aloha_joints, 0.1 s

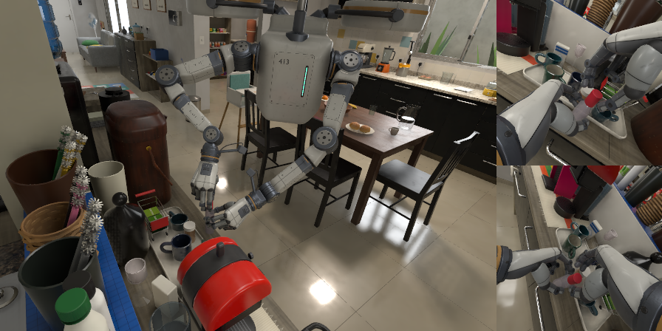R joints 53 63 -99 115 11 -51 87, 388 -211 129, -1 0 -100, 100 0 -1, 38, tips 15 20 124, 24 74 125, 6 73 125, -10 40 66, -21 39 60. L joints 36 -5 -106 40 84 25 49, 387 -209 69, -7 -89 -45, -100 9 -1, 30, tips 15 -23 124, 23 -68 125, 6 -68 125, -10 -40 66, -22 -39 60. Torso joints 847. Camera 1075 -9 694, -86 -10 -50, -16 99 7
[0.636, -0.085, -1.857, 0.698, 1.473, 0.428, 0.851, 0.31, 0.015, -0.023, 0.124, 0.023, -0.068, 0.125, 0.006, -0.068, 0.125, -0.010, -0.040, 0.066, -0.022, -0.039, 0.060, 0.929, 1.102, -1.735, 2.003, 0.187, -0.891, 1.527, 0.39, 0.015, 0.020, 0.124, 0.024, 0.074, 0.125, 0.006, 0.073, 0.125, -0.010, 0.040, 0.066, -0.021, 0.039, 0.060, 0.847]

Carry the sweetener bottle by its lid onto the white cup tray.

[0.635, -0.085, -1.857, 0.698, 1.474, 0.427, 0.851, 0.29, 0.015, -0.022, 0.124, 0.023, -0.064, 0.125, 0.006, -0.069, 0.125, -0.010, -0.040, 0.066, -0.021, -0.039, 0.060, 0.912, 1.089, -1.734, 1.980, 0.167, -0.880, 1.541, 0.39, 0.015, 0.021, 0.124, 0.024, 0.074, 0.125, 0.006, 0.073, 0.125, -0.010, 0.041, 0.065, -0.021, 0.039, 0.060, 0.847]
